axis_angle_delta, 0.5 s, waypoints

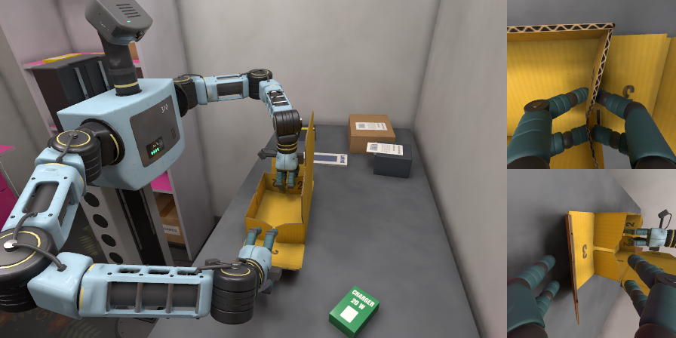R 471 -209 845, -5 85 -53, -3 53 85, 87, tips 19 -52 131, 19 52 131, -19 52 131, -19 -52 131. L 457 120 809, 1 0 -100, -1 100 0, 0, tips 18 4 129, 19 -9 126, -19 -7 105, -19 7 105. Base. Camera 622 -659 1342, -29 82 -50, 95 30 -7

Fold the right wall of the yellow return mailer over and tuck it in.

right position: -0.2 3.3 -1.2; rotation: -0.86 0.13 -0.49 0.2; gripper: 8.7; thumb: 0.0 0.0 0.0; index: 0.0 -0.1 0.0; middle: 0.0 -0.1 -0.1; ring: 0.0 0.0 0.0
left position: 0.0 0.2 -0.9; rotation: 0.00 0.77 0.64 0.8; thumb: 0.1 -1.5 -0.8; index: 0.0 1.9 -1.1; middle: 0.0 1.0 -0.7; ring: 0.0 -1.0 -0.7
base: 0.0 0.0 0.0
